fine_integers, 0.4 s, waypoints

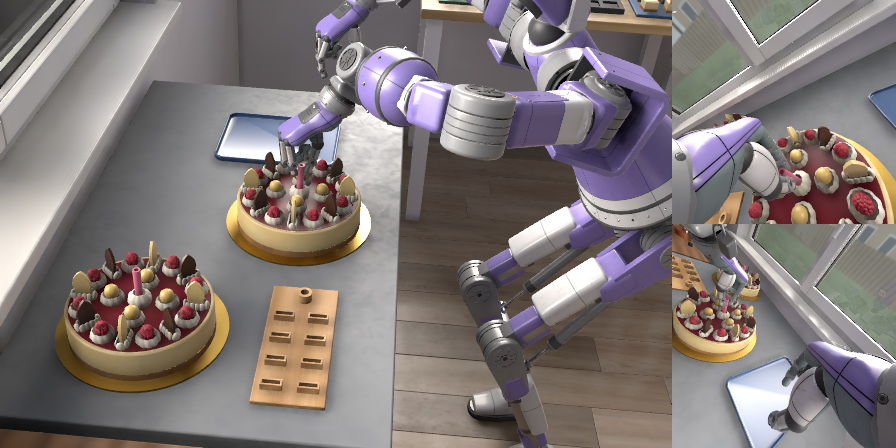R 477 -172 972, 0 0 -100, 94 34 0, 25, tips 15 19 125, 15 75 126, 6 43 74, -10 40 66. L 572 109 915, -1 0 -100, -98 -18 1, 2, tips 15 -33 125, 16 -56 126, 6 -44 68, -10 -41 60. Base. Camera 678 1414 1756, -11 -80 -59, -99 10 4
47707,-17241,97245,18039,25702,-28,2495,1507,1894,12470,1489,7455,12560,650,4323,7433,-1018,4031,6571,57199,10859,91538,24076,-20126,-93,198,1495,-3258,12452,1644,-5552,12551,605,-4362,6811,-971,-4120,6015,0,0,0

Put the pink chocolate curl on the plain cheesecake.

47709,-17224,97334,17949,25802,66,2464,1516,1892,12471,1479,7445,12558,647,4343,7377,-1018,4031,6581,57199,10859,91338,24074,-20128,-91,504,1516,-3008,12445,1620,-5810,12559,603,-4353,6788,-972,-4122,6005,0,47,0
